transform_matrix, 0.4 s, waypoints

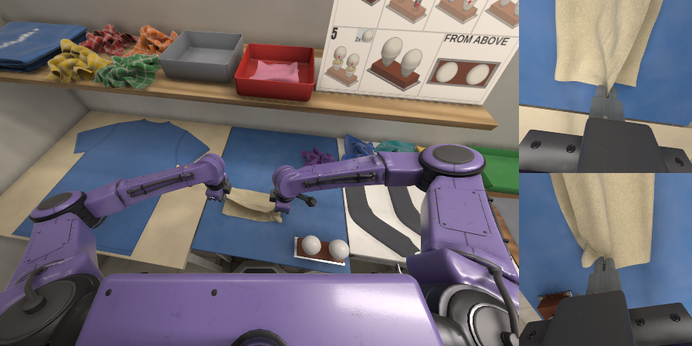R 366 -81 59, 0 0 -100, 99 -17 0, 2. L 408 148 59, 0 0 -100, -99 17 0, 2. Base. Head 0 57. Camera 120 0 694, 54 0 -84, 0 -100 0
right matrix: 0.168 0.986 0.003 0.366 0.986 -0.168 0.000 -0.081 0.000 0.003 -1.000 0.059; gripper: 0.002
left matrix: -0.170 -0.986 -0.002 0.408 -0.986 0.170 0.000 0.148 0.000 0.002 -1.000 0.059; gripper: 0.002
base: 0.000 0.000 0.000
head: 0.000 1.001

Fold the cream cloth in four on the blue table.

right matrix: 0.160 0.987 -0.006 0.337 0.987 -0.160 0.000 -0.077 -0.001 -0.006 -1.000 0.033; gripper: 0.003
left matrix: -0.170 -0.985 -0.003 0.379 -0.986 0.170 0.000 0.152 0.000 0.003 -1.000 0.033; gripper: 0.003
head: 0.002 1.002
